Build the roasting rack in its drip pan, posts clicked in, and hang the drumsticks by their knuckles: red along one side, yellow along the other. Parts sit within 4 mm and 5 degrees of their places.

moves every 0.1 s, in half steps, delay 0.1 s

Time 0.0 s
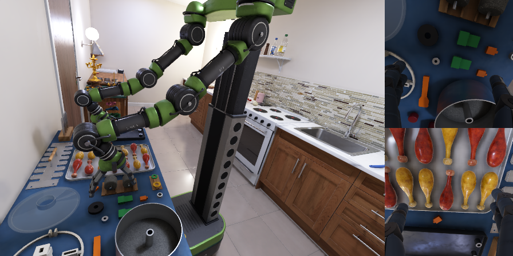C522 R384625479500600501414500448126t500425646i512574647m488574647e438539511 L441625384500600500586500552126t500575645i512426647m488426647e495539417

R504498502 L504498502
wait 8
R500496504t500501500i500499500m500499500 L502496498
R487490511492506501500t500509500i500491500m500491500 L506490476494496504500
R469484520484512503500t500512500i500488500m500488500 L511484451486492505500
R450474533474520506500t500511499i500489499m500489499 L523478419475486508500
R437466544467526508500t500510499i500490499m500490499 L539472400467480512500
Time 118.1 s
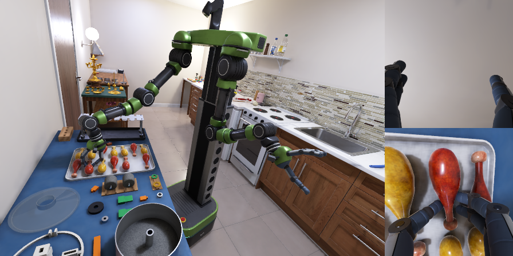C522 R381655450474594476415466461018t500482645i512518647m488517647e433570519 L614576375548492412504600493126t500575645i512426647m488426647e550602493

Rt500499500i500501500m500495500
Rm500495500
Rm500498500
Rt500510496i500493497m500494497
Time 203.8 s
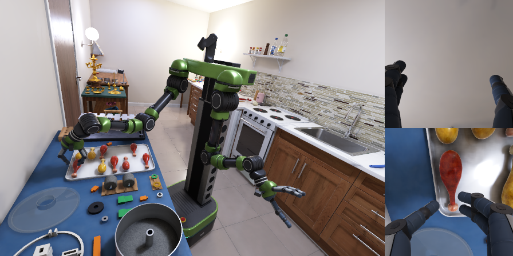C522 R370642435488599506592509538029t500476645i512522646m488523647e438607509 L614620375548492412504600493126t500575645i512426647m488426647e550645493

R503534510500504500500t500506499i500495499m500494499
R503550512500506500500t500501501i500499501m500498500
R501556514t500507498i500494499m500494498
R499552512500504500500t500499501i500501501m500501501
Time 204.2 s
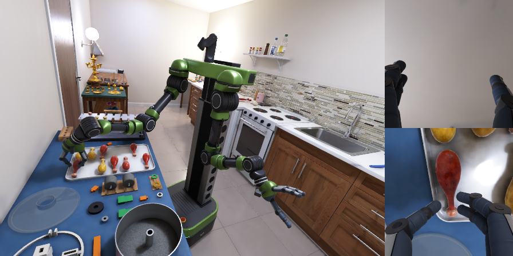C522 R370648436488599507593509536024t500479645i512520646m488520646e439609510 L614620375548492412504600493126t500575645i512426647m488426647e550645493

R497544510i500501500m500501500
R498528506
Rt500498500m500501500
Rt500499500
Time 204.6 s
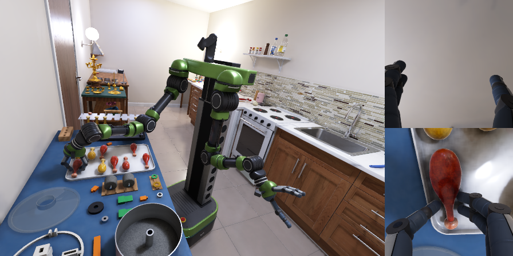C522 R370654437488599507593509535024t500479646i512520646m488520646e439610512 L614620375548492412504600493126t500575645i512426647m488426647e550645493

hold
hold
Rt500504500i500496500m500496500
Rt500505500i500495500
Rt500505500m500495500
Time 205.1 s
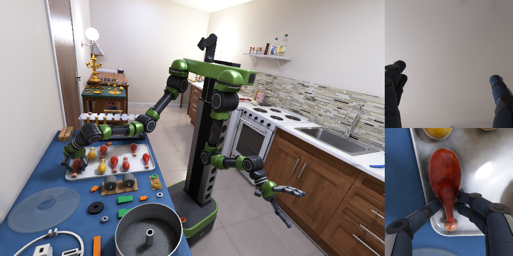C522 R370655437488599507593509535022t500480646i512519647m488519646e439611512 L614620375548492412504600493126t500575645i512426647m488426647e550645493

Ri500499500m500495500
Rt500499500m500495500
Rt500499500m500495500
Rm500495500
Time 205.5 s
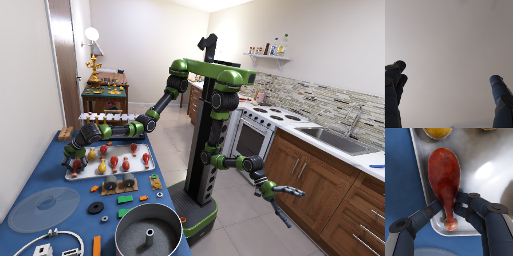C522 R370655437488599507593509535017t500482646i512518647m488513646e439611512 L614620375548492412504600493126t500575645i512426647m488426647e550645493

Rm500495500
Rm500495500
Rt500506498i500495499m500497499
Rt500514494i500490496m500493496
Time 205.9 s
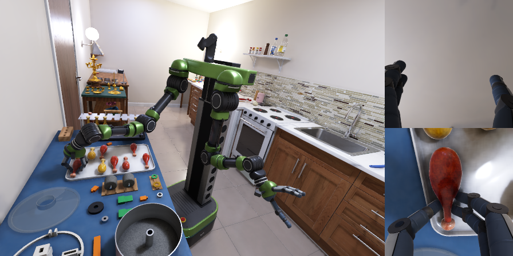C522 R370655437488599507593509535016t500481646i512518647m488509647e439611512 L614620375548492412504600493126t500575645i512426647m488426647e550645493

Rt500517493i500488496m500491495
Rt500517493i500487495m500489494
Rm500488494
Ri500486495
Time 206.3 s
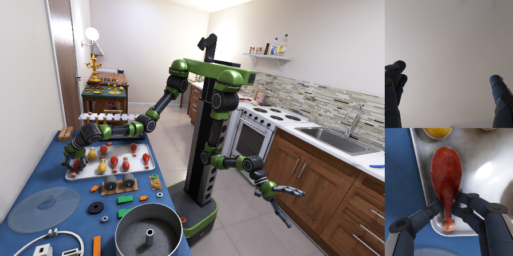C522 R370655437488599507593509535011t500484644i512516646m488509646e439611512 L614620375548492412504600493126t500575645i512426647m488426647e550645493

Rt500516493
Rm500487495
Rt500517493i500486495
Ri500485494m500487494
R500482502t500518492m500486493
R500456502
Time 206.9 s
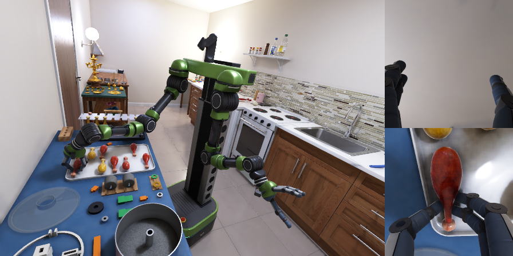C522 R370655437488599507593509535011t500484644i512516646m488509646e439611512 L614620375548492412504600493126t500575645i512426647m488426647e550645493

R489428513498500496500t500519492i500484494
R470408534495502492500t500519491m500486493
R446400559491504485500t500520490i500483493m500485493
R427402579487506483500t500521490i500482493m500484493
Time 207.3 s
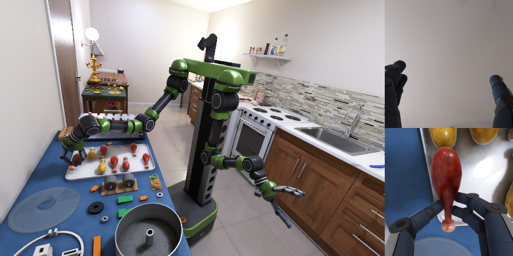C522 R368644439490599506594507535010t500484644i512516646m488508645e438609512 L614620375548492412503600493126t500575645i512426647m488426647e550645493

R417410595485506481500
R413418604483504479500
R413424608483502479500
R414426611481502481500
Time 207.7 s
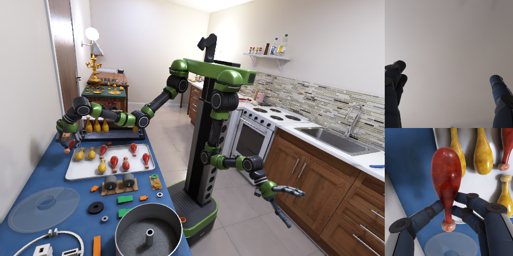C522 R355630453501600498595500532010t500485644i512516646m488508646e428607517 L614620375547492412504600493126t500575645i512426647m488426647e550645493

R416428615481502481500
R418430617481502481500
R418430619481502481500
R422434621479502481500
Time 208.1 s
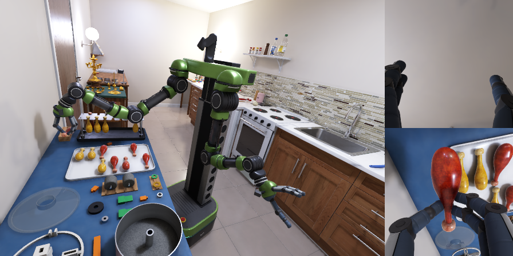C522 R342619471512598487595492531010t500485644i512516646m488508646e416603527 L614620375547492412504600493126t500575645i512426647m488426647e550645493

R425436625479504483500
R429440628477504482500
R435444632475506482500
R439448636475506484500
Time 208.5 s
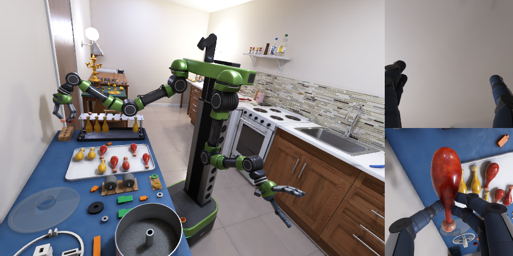C522 R330610490522594475594486530010t500485644i512516646m488508646e405597538 L614620375547492412504600493126t500575645i512426647m488426647e550645493

R446454641473506486500
R452458645471506488500
R460466650469508488500
R468472652469508490500
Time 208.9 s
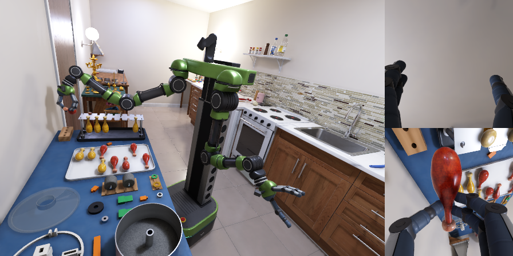C522 R321603512528588461594483530010t500485644i512516646m488508646e397592553 L614620375547492412504600493126t500575645i512426647m488426647e550645493

R478480655466510492500
R486488655464512494500
R495496658464514496500
R501502658462514497500
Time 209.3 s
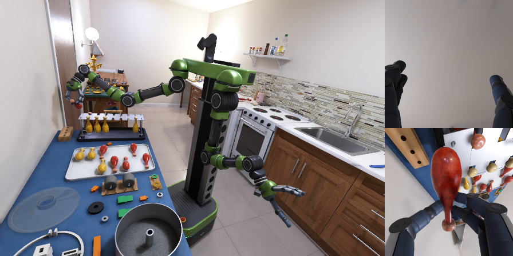C522 R317600536529577443595484527010t500485644i512516646m488508646e394592571 L614620376547492412504600493126t500575645i512426647m488426647e550645493

R512508657462516499500
R520514656460518499500
R530520652460520501500
R538526649458522501500
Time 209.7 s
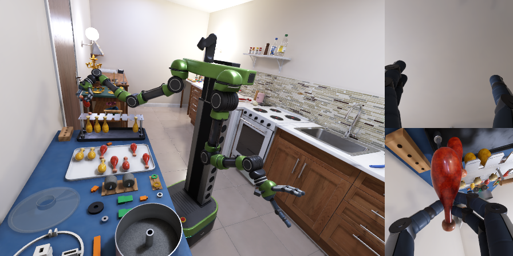C522 R318601560524563426597489522010t500485644i512516646m488508646e398598588 L614620376547492412504600493126t500575645i512426647m488426647e550645493

R547534639458524503500
R552540628456526505500
R555548604455526507500
R553554578457528507500
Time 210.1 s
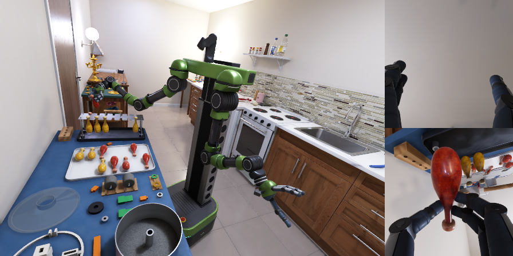C522 R324606582512544411599494510010t500485644i512516646m488508646e409607601 L614620376547492412504600493126t500575645i512426647m488426647e550645493

R549562541457530507500
R544570503459532509500
R542576465459534509500
R541580429461534507500
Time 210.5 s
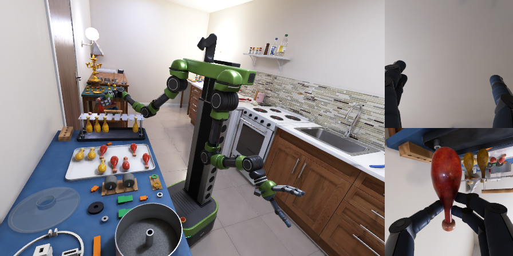C522 R331616588495522403600500494010t500485644i512516646m488508646e424621603 L614620376548492412504600493126t500575645i512426647m488426647e550645493

R542574407466532506500
R543562395472528504500
R541544401480522503500
R536526414
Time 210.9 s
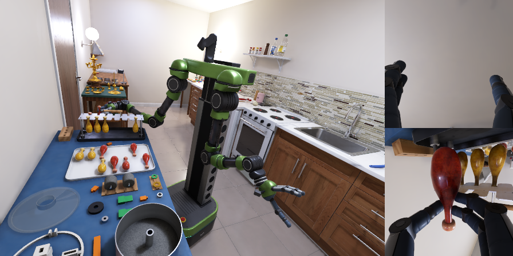C522 R337628574477504403597500477010t500485644i512516646m488508646e442636590 L614620375548492412504600493126t500575645i512426647m488426647e550645493

R526512440
R514504467496502500500
R507500486t500520491i500482492m500483492
hold
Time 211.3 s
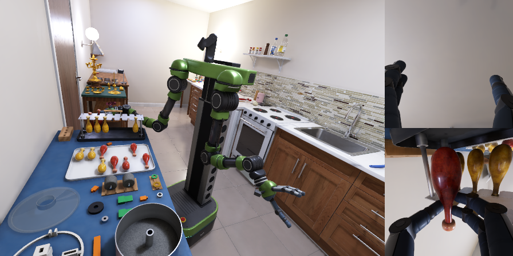C522 R340630564473500404596500473010t500485644i512516646m488508646e452641583 L614620375548492412504600493126t500575645i512426647m488426647e550645493

hold
hold
hold
R502496498
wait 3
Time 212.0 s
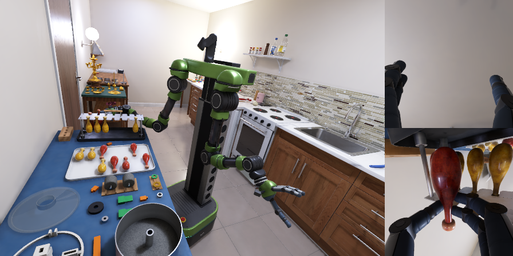C522 R340630564473500404596499473010t500485644i512515646m488508646e453641583 L614620375548492412504600493126t500575645i512426647m488426647e550645493

R511498489502500502500
R516498477504500504500
R520498467
R519498461
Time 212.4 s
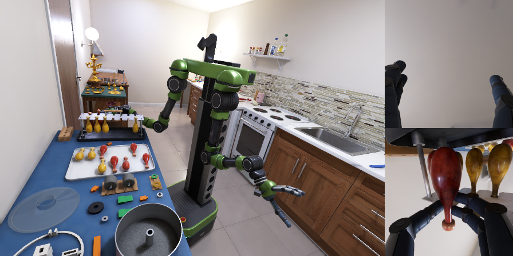C522 R342630562473501404596501473010t500485644i512515646m488508646e454641582 L614620375548492412504600493126t500575645i512426647m488426647e550645493

R519498461
R517498461
R516502465
R512506473
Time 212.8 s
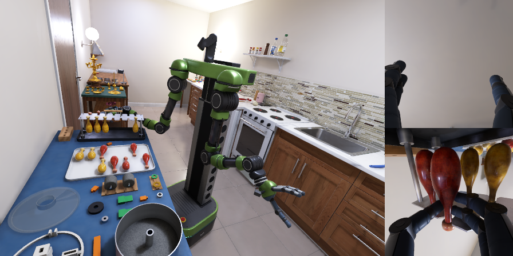C522 R344630555473501404596501473010t500485644i512515646m488508646e457642580 L614620375548492412504600493126t500575645i512426647m488426647e550645493

R509506483
hold
hold
R502498500
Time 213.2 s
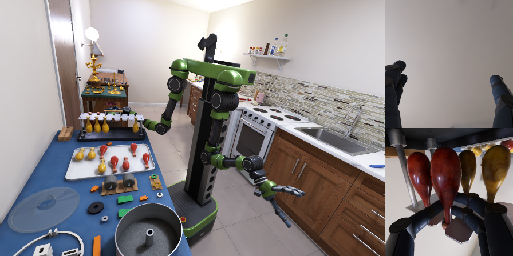C522 R345631552473501404596502473010t500485644i512515646m488508646e460643579 L614620375548492412504600493126t500575645i512426647m488426647e550645493

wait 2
Rt500510496i500491496m500491496
Rt500501500i500499500m500499500
Rt500499500i500501500m500501500
Rt500498500i500503500m500503500
Rt500497500i500503500m500504500
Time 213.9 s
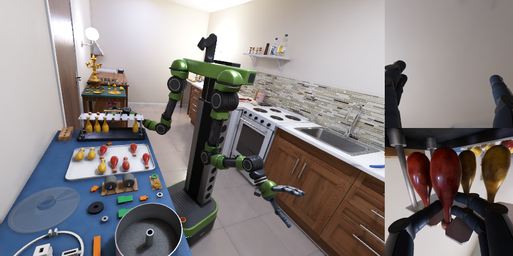C522 R345631552473501404596502473014t500482645i512517646m488510646e460643578 L614620375548492412504600493126t500575645i512426647m488426647e550645493

Rt500494500i500506500m500511500
Rt500494500i500504500m500511500
Rt500497500
hold
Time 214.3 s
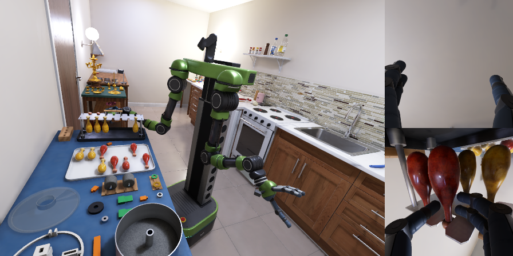C522 R345631552473501404596502473026t500477645i512522646m488518646e460643579 L614620375548492412504600493126t500575645i512426647m488426647e550645493

Ri500501501
R503498512
R506498534
R506494559500500502500
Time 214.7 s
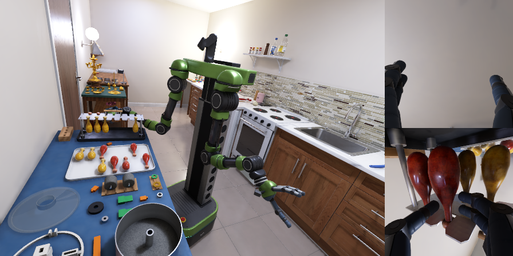C522 R346631553473501404596502473029t500476645i512523647m488522646e460643579 L614620375548492412504600493126t500575645i512426647m488426647e550645493

R503490576502500502500
R507468579506500504500
R517434571513500511500
R533400552523502516500
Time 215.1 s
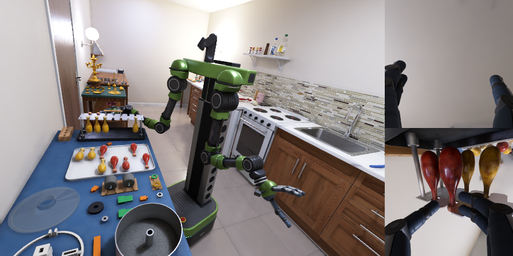C522 R346629564473502404596503473029t500476645i512523647m488522646e458642581 L614620375547492412504600493126t500575645i512426647m488426647e550645493

R550374527531504520500
R562374498537504522500 L504500500
R570382469538506525500t500500501
R574402441540504525500
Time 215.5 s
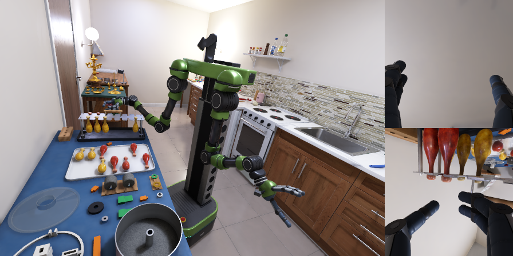C522 R353611568470515406595518473029t500476645i512523647m488522646e457642583 L614620376548492412504600493126t500575645i512426647m488426647e550645493

R574422417542504525500
R571444397542500525500
R566464380542498525500
R561484370543496523500
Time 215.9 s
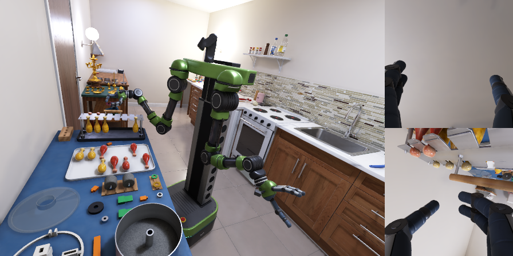C522 R364599555465533412590537478029t500476646i512523647m488522646e461643580 L614620375548492412504600493126t500575645i512426647m488426647e550645493

R553502365543496521500
R545520365543494517500
R541534366543494513500
R541546370543492511500
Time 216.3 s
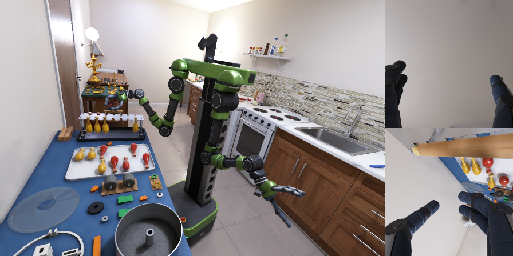C522 R372600534462549421586550490029t500476646i512523647m488522646e466644574 L614620375548492412504600493126t500575645i512426647m488426647e550645493

R544556375546492507500
R552564385546492503500
R561572396548494499500
R568576412549494493500
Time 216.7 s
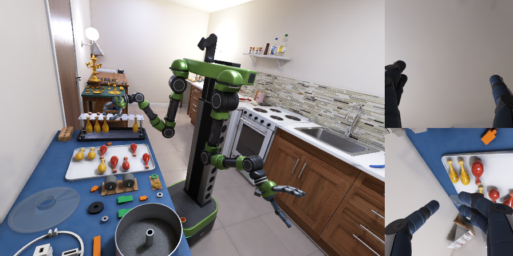C522 R379610514463566435584554507029t500476646i512523647m488522646e470645571 L614620375548492412504600493126t500575645i512426647m488426647e550645493

R575576429549496489500
R580574445549498487500
R585572458547500485500
R590568468547500483500
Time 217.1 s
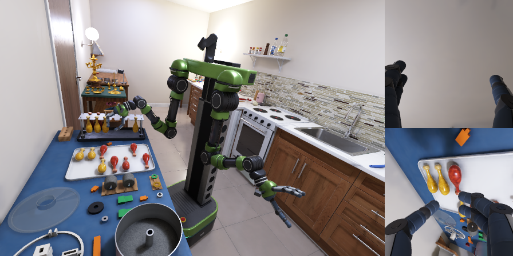C522 R391622503468583454587545522029t500476646i512523647m488522646e472645569 L614620375548492412504600493126t500575645i512426647m488426647e550645493

R596564474547500483500
R602558481547500481500
R605554485547500481500
R605550489545500481500
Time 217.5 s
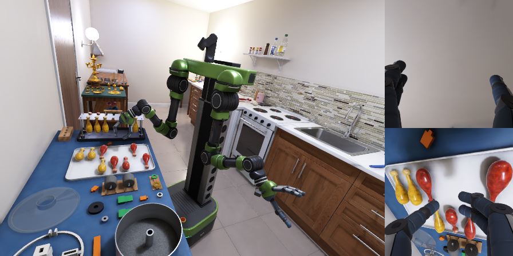C522 R406633499477595478590530532029t500476646i512523647m488522646e474645567 L614620375548492412504600493126t500575645i512426647m488426647e550645493

R599546491541500483500
R587538494537500486500
R571530495529500488500
R548520497521500491500
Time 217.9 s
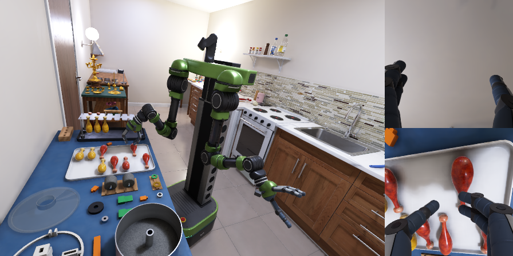C522 R422641498485599500592514536029t500476646i512523647m488522646e474645563 L614620375548492412504600493126t500575645i512426647m488426647e550645493

R528512500
hold
hold
hold
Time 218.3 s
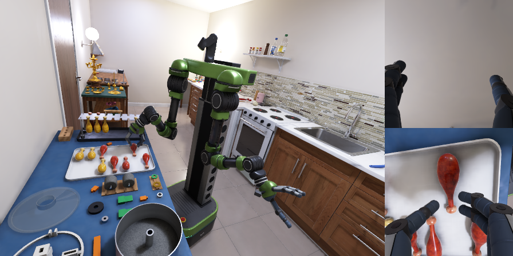C522 R427643497488599507593509537029t500476646i512523647m488522646e474644561 L614620375548492412504600493126t500575645i512426647m488426647e550645493

hold
hold
hold
R498500504
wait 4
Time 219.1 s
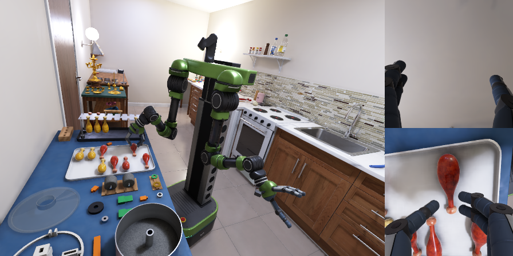C522 R426643498488599507593509537029t500476646i512523647m488522646e474644561 L614620375548492412504600493126t500575645i512426647m488426647e550645493

R502516502t500503499i500498499
R502532502500502500500t500508497i500494498m500496499
R500548504500504500500t500504499i500497499m500499500
R498554504t500507498i500494499m500495499
R498550506t500496502i500502501m500500501
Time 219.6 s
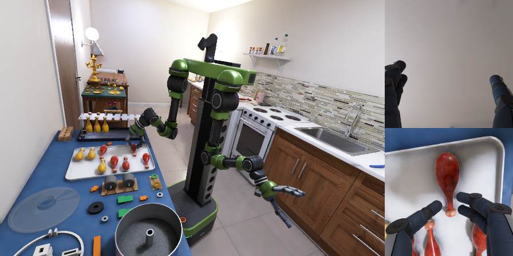C522 R426647498488599507593509536021t500482644i512519646m488521646e475645564 L614620375548492412504600493126t500575645i512426647m488426647e550645493

R498542504m500501501
R498526504i500503501
R500514504t500498500
hold
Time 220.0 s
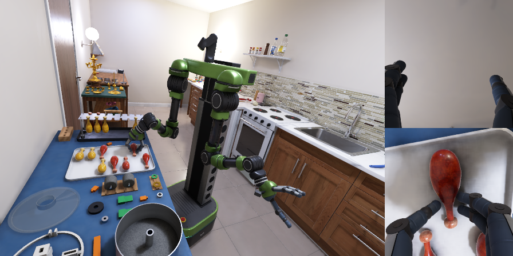C522 R426654498488599507593509535025t500478646i512520646m488521647e477645568 L614620375548492412504600493126t500575645i512426647m488426647e550645493

hold
hold
Rt500504500i500496500m500496500
Rt500505500i500495500m500495500
Ri500495500m500495500
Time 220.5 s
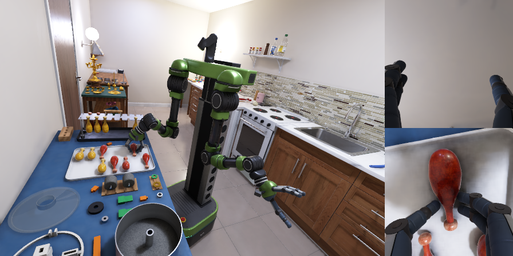C522 R426655498488599507593509535024t500479645i512520647m488520647e477645569 L614620375548492412504600493126t500575645i512426647m488426647e550645493

Ri500499500m500495500
Rt500499500m500495500
Rm500495500
Rm500495500
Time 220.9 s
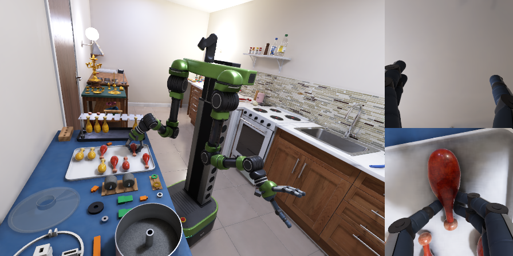C522 R426655498488599507593509535018t500481646i512518647m488514647e477645569 L614620375548492412504600493126t500575645i512426647m488426647e550645493

Rm500495500
Rm500494500
Rt500501500i500499500m500499500
Rt500510497i500493498m500494497
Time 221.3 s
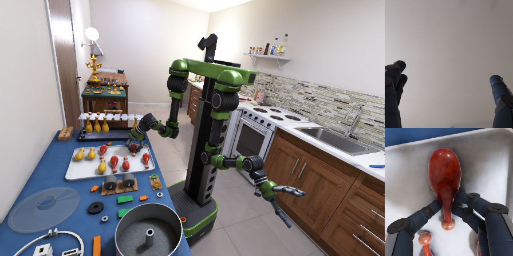C522 R426655498488599507593509535017t500480646i512518647m488509647e477645569 L614620375548492412504600493126t500575645i512426647m488426647e550645493

Rt500516494i500489496m500491495
Rt500513495m500492496
Rt500513494i500489496m500490495
Rt500515493i500487495m500488494
